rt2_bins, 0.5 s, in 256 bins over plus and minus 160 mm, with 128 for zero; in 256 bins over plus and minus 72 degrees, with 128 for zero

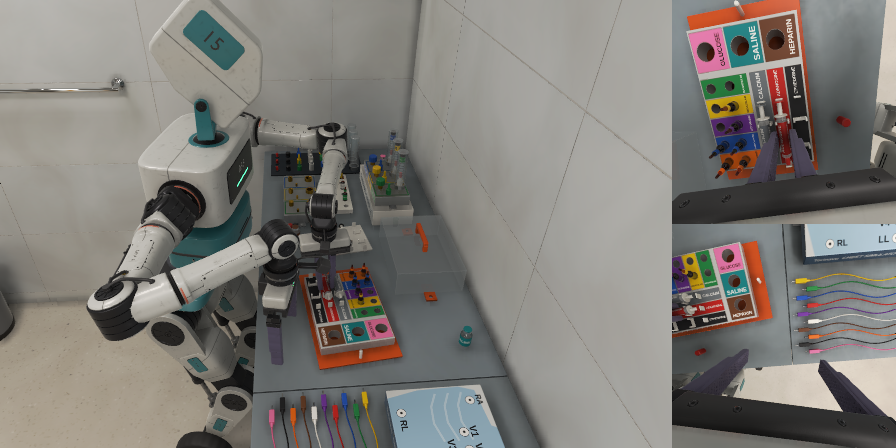R 340 -379 168, 0 0 -100, 0 -100 0, 128. L 387 -83 57, 3 1 -100, -94 -33 -4, 21. Base. Camera 534 -1110 994, -10 81 -58, 99 13 2

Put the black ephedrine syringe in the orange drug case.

0 128 128 128 128 128 128 0 130 152 155 127 131 162 199 128 128 128
